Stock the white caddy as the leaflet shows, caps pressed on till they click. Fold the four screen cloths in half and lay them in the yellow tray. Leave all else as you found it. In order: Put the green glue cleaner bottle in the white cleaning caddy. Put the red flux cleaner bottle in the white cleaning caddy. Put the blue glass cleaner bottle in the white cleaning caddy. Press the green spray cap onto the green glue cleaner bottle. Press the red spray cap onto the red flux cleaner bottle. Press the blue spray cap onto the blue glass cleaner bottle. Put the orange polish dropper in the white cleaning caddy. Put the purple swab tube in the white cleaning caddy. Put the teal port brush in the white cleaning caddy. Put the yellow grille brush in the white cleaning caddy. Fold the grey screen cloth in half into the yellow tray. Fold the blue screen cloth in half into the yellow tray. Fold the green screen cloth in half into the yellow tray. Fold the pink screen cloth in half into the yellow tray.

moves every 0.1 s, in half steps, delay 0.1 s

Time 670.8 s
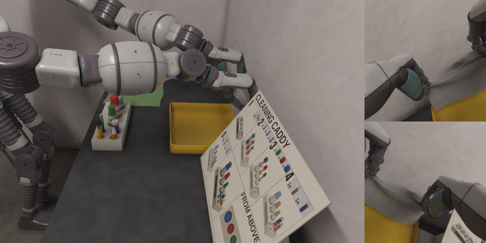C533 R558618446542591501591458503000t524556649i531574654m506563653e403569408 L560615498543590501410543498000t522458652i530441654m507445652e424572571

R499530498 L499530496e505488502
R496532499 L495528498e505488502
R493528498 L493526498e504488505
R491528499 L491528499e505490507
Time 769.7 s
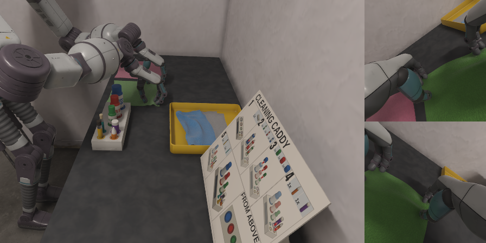C533 R472652521500600500600500505028t522537653i529581655m506591655e402578413 L472650570500600500400500495033t521471654i530409655m506426655e354624632

Rt500504500i500499500 Lt501491499m500505500
Lt500492500m500505500
R499510498t500504500 Lm500505500
R500510500t500505500 Lt500491499m500506500
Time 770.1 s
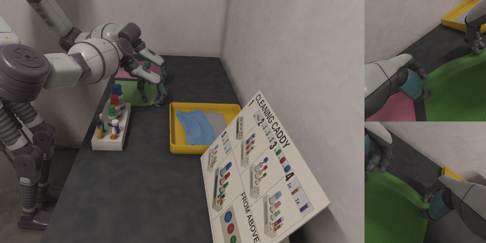C533 R472652521500600500600500505027t522540654i529582655m506592655e402578413 L472650570500600500400500495024t521466655i530410655m506433655e354624632

Lt500490499m500506500
Rt500506500 Lt500489499m500505500
R502508499t500507499
Rt500507499 Lt501489499
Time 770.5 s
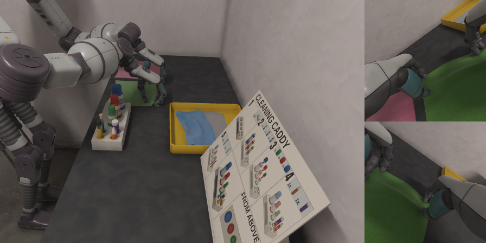C533 R471652521499600500600501505024t521542654i529582655m506592655e402578413 L472650570499600500400499495017t521462655i530410655m506439655e354624632

Rt500508499 Lt501488499
Lt500487498
Rt500507499 Lt500487498
Rt500508499 Lt500488498i500501500
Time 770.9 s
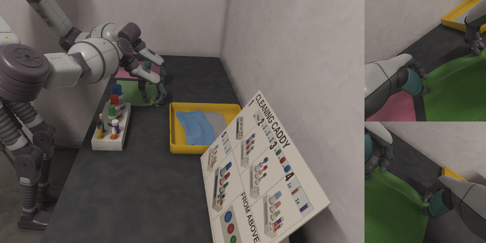C533 R471652521499600500600501505021t521545655i529582655m506591655e402578413 L472650570499600500400499495011t521456655i530410655m506439655e354624632

Rt500509499 Lt501486496i500505499m500503498
Ri500498500 Lt502481493i500509498m500505497
Rt501512496i500494498m500497499 Lt502478492i500511498m501506497
Rt502518494i500489497m500495499 L503506501t502484494
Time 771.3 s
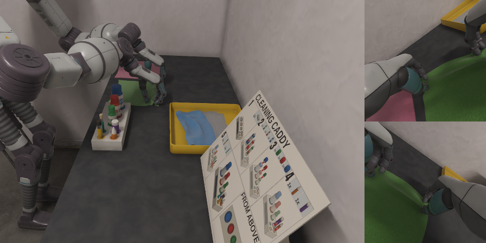C533 R471652521499600500600501505018t521547655i529581655m506591655e402578413 L472651570500600500400500495000t522443651i530417653m505441654e354625632

Rt502520492i500488496m500494498 Lt500492497
Rm500496499
hold
Ri500491498
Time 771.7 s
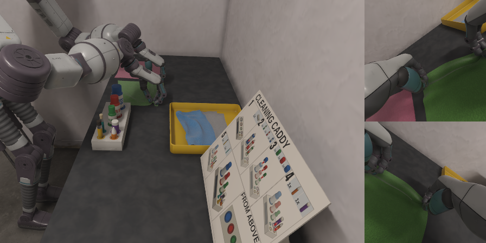C533 R472652521499600500600501505000t521561650i530577654m506585653e402578413 L473651570500600500400500495000t524436649i530419653m506443653e354625632

Rt502507497
Rt502509496i500489497m500499500 Lt499493497i500505498m500503498
Rt504519491i499483494m500495499 L500504500t501484492i500511496m500506496
R500500500500500500500t504520490i499482493 L500500500t501483491i499512496m500507496
Rt504518491 Li499512497m501505497
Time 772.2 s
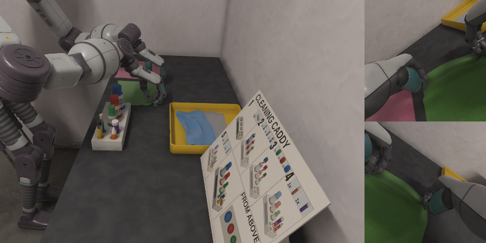C533 R472652521500600500600500505000t521564649i530576654m506584653e402578413 L473651570500600500400500495000t524434648i530420653m506444652e354625632

Rm501497499 Lm501502499
hold
hold
Rt505515493i499484494m500497499 Li500513496m500502499
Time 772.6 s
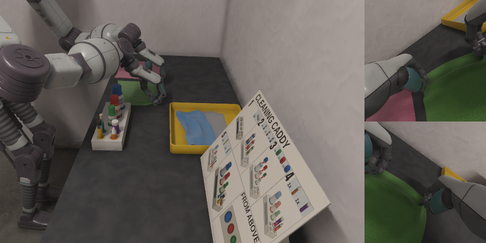C533 R472652521500600500600500505000t519568647i530574653m506581652e402578413 L473651570500600500400500495000t524432648i530420653m507447650e354625632

Ri499483494 L500500500
L500494500
Rt506515492 L500488500
Rt506516492 L502488499
Ri499482493 L501490497
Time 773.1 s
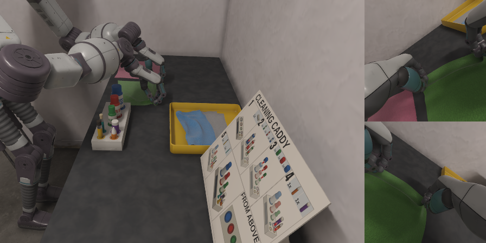C533 R472652521500600500600500505000t519568647i530575654m506582652e402578413 L473649570500600500400500495000t524432648i530420653m507448650e355624632

hold
Rm500496499
Lt500492496i499508498m500496501
Lt499500499i500503499m499493501
Lt499504500i500501500m499492502
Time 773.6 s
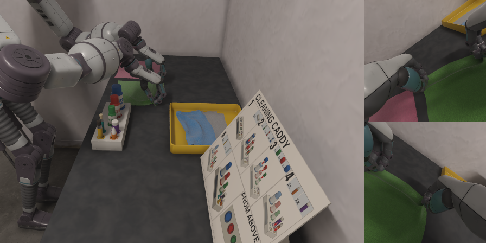C533 R472652521500600500600500505000t519568648i530574654m506582653e402578413 L473648569500600500400500495000t524433648i530420653m507447650e355624632

L502500499t498515503i500497501m499490503
Lt498528505i500491502m499478505
Lt497541505i500487502m498464506
Lt498532503m500473502
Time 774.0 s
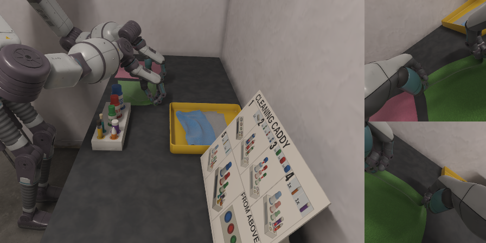C533 R472652521500600500600500505000t519568648i530574654m505582653e402578413 L473648569500600500400500495012t522453651i530413655m505428654e355624632

Li500496500
hold
Lm500499499
hold
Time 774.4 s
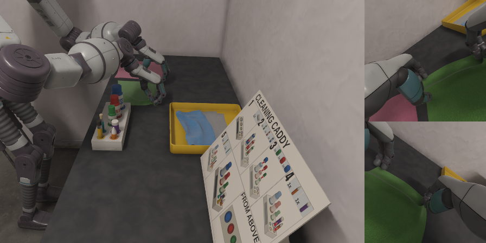C533 R472652521500600500600500505000t519568648i530574654m505582653e402578413 L473648569500600500400500495050t521478653i530407655m506408655e355624632

Lt501499500
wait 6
L499502498
L500506500
L500508500
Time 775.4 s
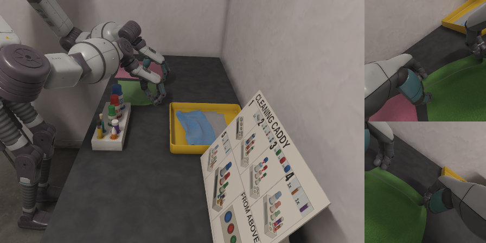C533 R472652521500600500600500505000t519568648i530574654m505582653e402578413 L473648569500600500400500495050t521477653i530407655m505407654e355624632

hold
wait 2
L500502500
L500506500
L500508500
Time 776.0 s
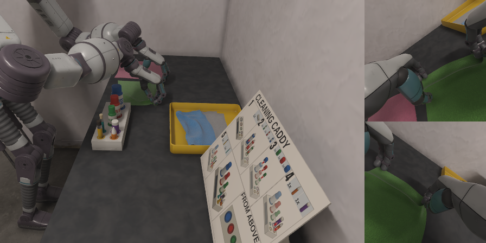C533 R472652521500600500600500505000t519568648i530574654m505582653e402578413 L473649569500600500400500495050t521477653i530407655m505407654e355624632

L500508500
L500506500
L500506500
L500508500
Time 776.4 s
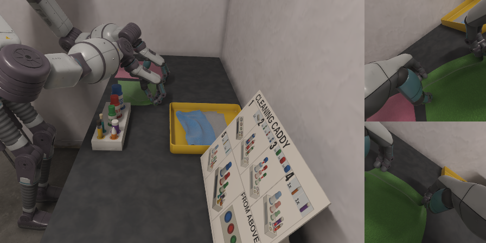C533 R472652521500600500600500505000t519568648i530574654m505582653e402578413 L473650569500600500400500495050t521477653i530407655m505407654e354625632

L500508500i500500499
hold
hold
Li500501500
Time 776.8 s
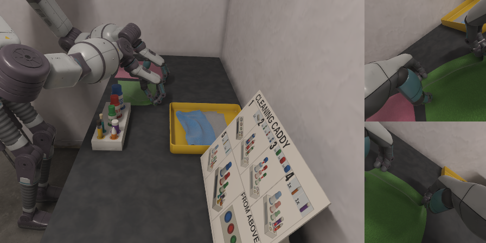C533 R472652521500600500600500505000t519568648i530575654m505582653e402578413 L473651569500600500400500495050t521477653i530406654m505407654e354625632

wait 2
Lt500498500m500502500
Lt500495500i500504500m500504500
L500506500m500504500
L500504500m500504500
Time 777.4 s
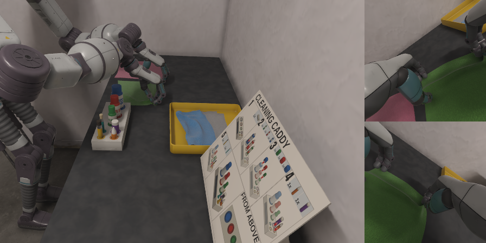C533 R472652521500600500600500505000t519568648i530575654m505582653e402578413 L473651569500600500400500495048t521477653i530407654m505410654e354625632

Lt501500500i500504500m500504500
L502506499t500501500i500504500m500504500
Li500504500m500504500
Li500505500m500504500
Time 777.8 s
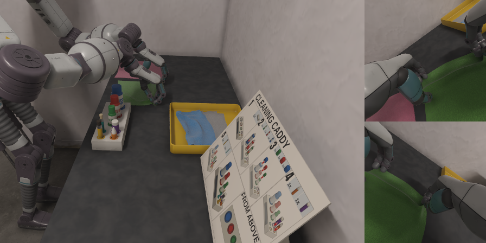C533 R472652521500600500600500505000t519568648i530574654m505582653e402578413 L473651569500600500400500495044t521477653i530410655m505415654e355625632

Li500505500m500504500
Li500506500m500504500
Li500501500m500504501
Lm500504500
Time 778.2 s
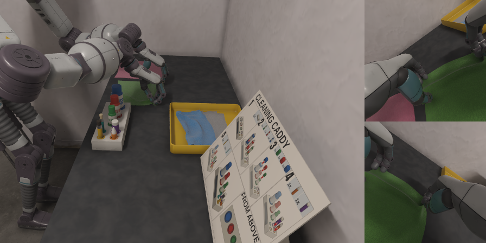C533 R472652521500600500600500505000t519568648i530574654m505582653e402578413 L473650569501600500400501495042t521478653i530411655m506420654e354625632

L498506501m500505500
Lm500506500
Lt500499500m500505500
Lm500505500
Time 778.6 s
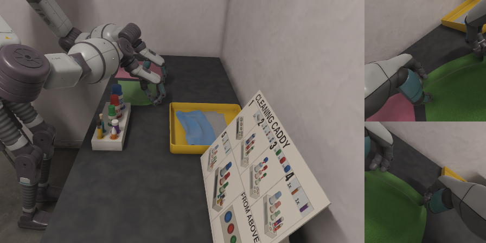C533 R472652521500600500600500505000t519568648i530574654m505582653e402578413 L473650569501600500400501495039t521477653i530410655m505426655e354625632

Lm500506500
Lm500506500
Lm500506500
Lm500506500
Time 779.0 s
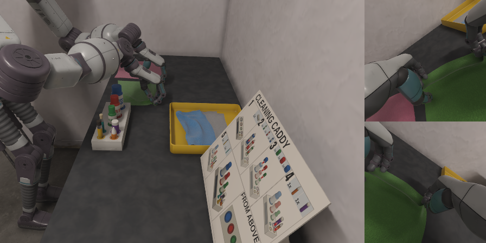C533 R472652521500600500600500505000t519568648i530574654m505582653e402578413 L473650569501600500400501495035t521477653i530410655m505433655e354625632

Lm500506500
Lt501484498i500510498m501504498
Lt502472494i500518496m501507495
Lt503465490i499523494m501510494
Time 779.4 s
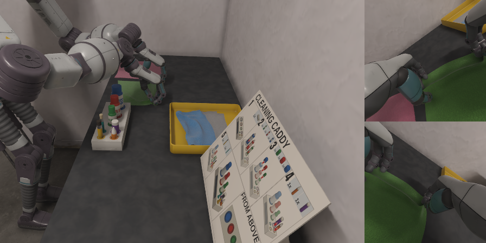C533 R472652521500600500600500505000t519568648i530574654m505582653e402578413 L473650569500600500400500495029t521475653i530413655m506438655e354625632

Lt503473492i499517495m501509496
L502502499i500510497
Lt501486495i500508498
L500504500t500485494i500509497
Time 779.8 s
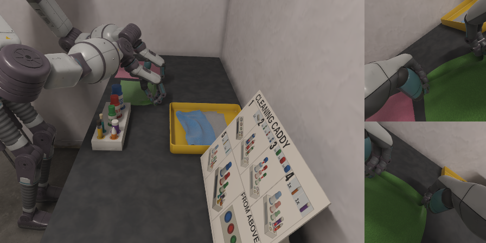C533 R472652521500600500600500505000t519568648i530574654m505582653e402578413 L473651569500600500400500495000t525451649i530431651m507442652e354625632

L500506500t500484494i500510496
Li500511496
L500506500t500483494
hold
Li499512496
Lt500483493
hold
Lt500482493i500513495
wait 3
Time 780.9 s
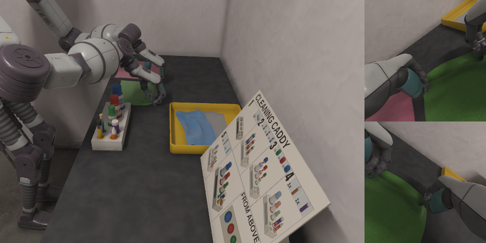C533 R472652521500600500600500505000t519568648i530575654m505582653e402578413 L473651569500600500400500495000t525450650i530431652m507443653e354625632

hold
L500506500m499507496
hold
Lt500481492
hold
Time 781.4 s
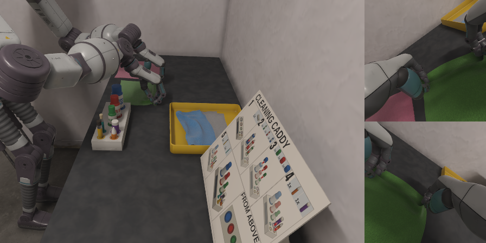C533 R472652521500600500600500505000t519568648i530575654m505582653e402578413 L473651569500600500400500495000t525450650i530431652m505445652e354625632

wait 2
R506494500 L506496500
R513484500 L513486500
R519470500499500498500 L521472499499500498500
R522464501 L523464500499502498500
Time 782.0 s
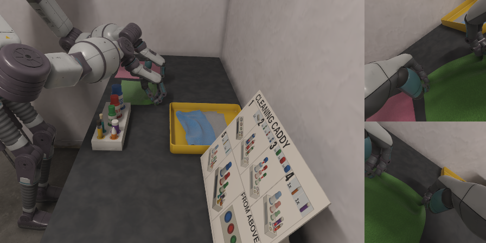C533 R474650521500600500600500505000t519568648i530574654m505581653e403577413 L475649569500600500400500495000t525450650i530431652m505445651e357624631

R522462501501502497500 L523460500
R522460501501502497500e513480502 L523460500501500497500
R522462501 L523462500
R523460500499500498500 L526460502499502498500
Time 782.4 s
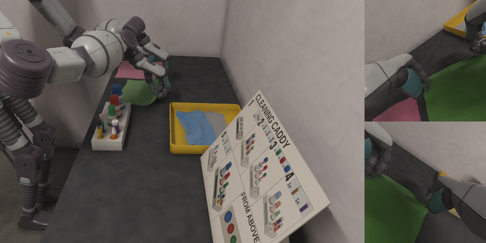C533 R478641521502600500600498504000t518569647i530574654m506580652e405573414 L480641569502600500400502495000t525450650i530431652m505445651e363622630

R523462500499500496500 L526462502499502498500
R523462500 L526462502
R519468500t503487506i500499501m500501502 L519470500
Rt503483506i500497501m500499502
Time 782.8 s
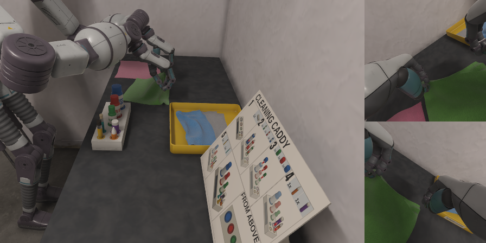C533 R483634521503600500600497504000t518569647i530574654m506579652e407571414 L485633570503600500400503496000t525450650i530431652m505445651e367620630

R500498500500502500500i500496500 L500498500
R498502501i500494500m500496501
Ri500494500m500496501
Ri500494500m500495500
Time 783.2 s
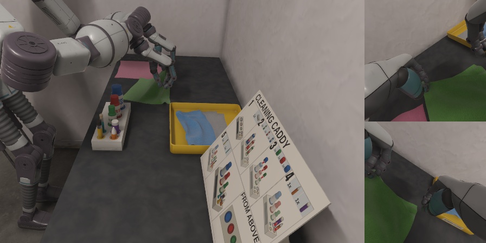C533 R484632521503600500600497503001t521553653i530571655m506578654e408570414 L486631570503600500400503496000t525450650i530431652m505445651e369619629

R500500500m500494500 L500500500
Rm500494500
Rm500494500
Rm500494500
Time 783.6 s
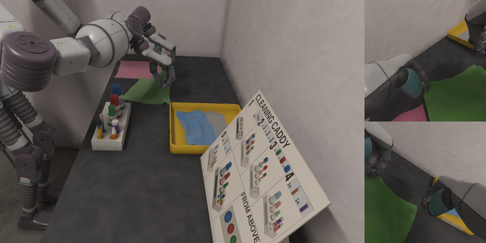C533 R484632521504600500600496503000t521551654i530566655m506571655e408570414 L486631570503600500400503496000t525450650i530431652m505445651e369619630

Rt501505498i499495498m500498499
Rt501504499i499496499
hold
Rt501504499i500496499
hold
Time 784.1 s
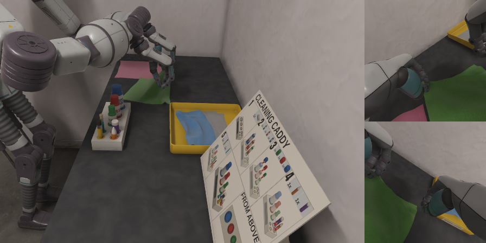C533 R484632521504600500600496503000t521551653i530566655m506567654e408570414 L486631570503600500400503496000t525450650i530431652m505445651e369619630

hold
hold
hold
Ri500497499
Rt501503499
hold
hold
hold
hold
hold
hold
hold
hold
Rt500503499
Ri500498499
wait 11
Rt501503499
Ri500497499
hold
hold
hold
hold
hold
hold
hold
hold
hold
hold
R501506502t500502499i500498499m500501500
R499510503t500493501i500507501m500508501
R499516504501502502500t500480501i501517502m500519501
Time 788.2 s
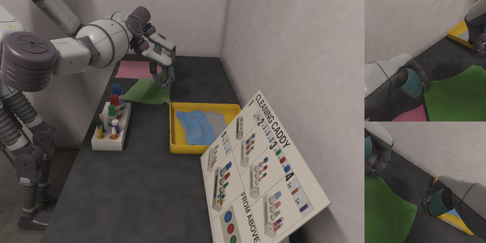C533 R484633521503600500600497503000t521551653i531566655m506568654e408571414 L486631570503600500400503496000t525450650i530431652m505445651e369619630

R500518506t500474500i500524500m500516499
R500520506501502502500t500479499i499518499m500515499
R500520506i499512498m500510500
R500522506500502500500m500506501
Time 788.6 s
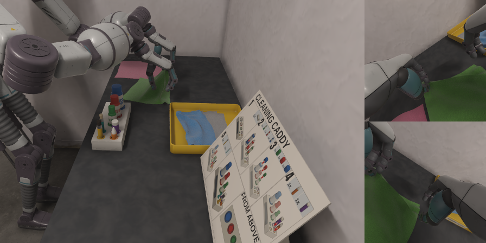C533 R484636522502600500600498502043t521525653i530589655m506588654e408573416 L486631570503600500400503496000t525450650i530431652m505445651e369619629

R498522507499502503500i500502500
R498522507499502503500t501500500
R500520506501502502500
R498522507
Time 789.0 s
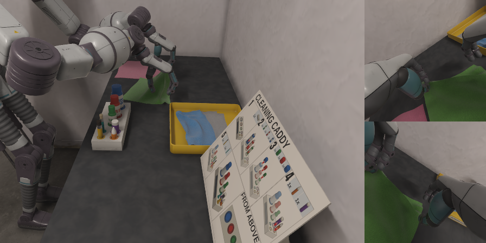C533 R484641524501600500600499500049t521523653i530593655m506592655e408575418 L486631570503600500400503496000t525450650i530431652m505445651e369619629

R500520506500502500500e503504508
R500520506500502500500
R500520506501502502500
R498520507501502502500
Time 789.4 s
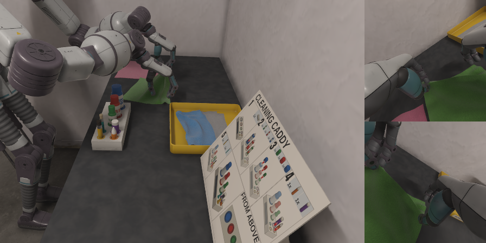C533 R483646525500600500600500499049t521523653i530593655m506592655e408577421 L486631570503600500400503496000t525450650i530431652m505445651e369619629

R499516504
R499512503
R499508503500502500500
R501504502
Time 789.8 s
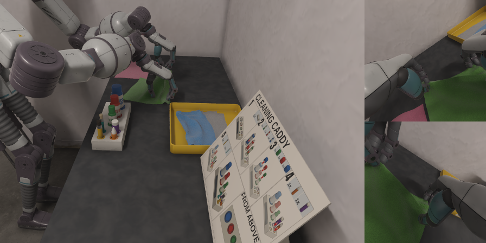C533 R483649526499600500600501498049t521523653i530593655m506592655e408579422 L486631570503600500400503496000t525450650i530431652m505445651e369619629

hold
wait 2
R498502501
R500504500
R500506500
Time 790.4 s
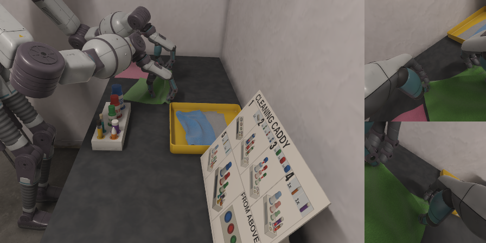C533 R483649526499600500600501497049t521523653i530593655m506592655e408579422 L486631570503600500400503496000t525450650i530431653m505445651e369619629

R500506500
R500508500
R500508500
R500506500
